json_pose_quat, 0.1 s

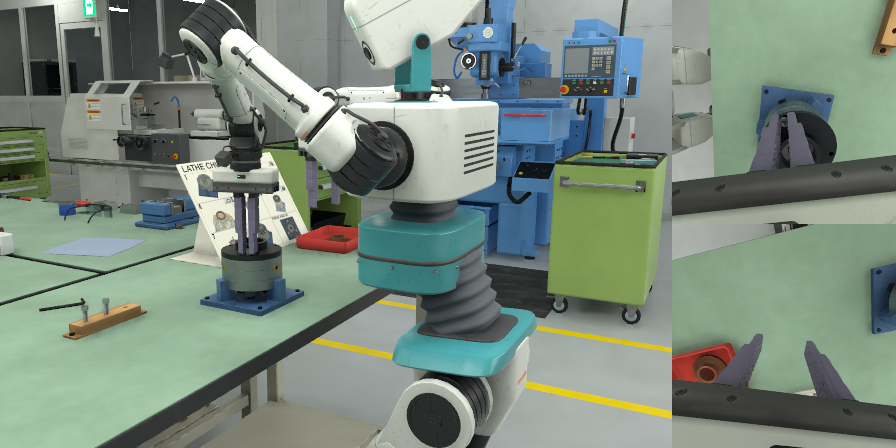R 424 -260 978, 0 0 -100, 35 94 0, 64. L 393 101 935, 0 0 -100, 96 28 0, 12. Base. Camera -457 1191 1256, 49 -85 -20, -86 -50 0
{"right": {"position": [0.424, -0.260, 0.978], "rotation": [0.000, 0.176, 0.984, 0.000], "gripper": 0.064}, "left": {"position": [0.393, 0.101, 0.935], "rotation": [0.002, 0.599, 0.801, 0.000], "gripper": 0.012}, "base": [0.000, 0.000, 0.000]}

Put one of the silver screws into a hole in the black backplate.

{"right": {"position": [0.424, -0.260, 0.979], "rotation": [0.001, 0.175, 0.984, -0.001], "gripper": 0.065}, "left": {"position": [0.393, 0.101, 0.934], "rotation": [0.002, 0.728, 0.685, -0.001], "gripper": 0.000}}
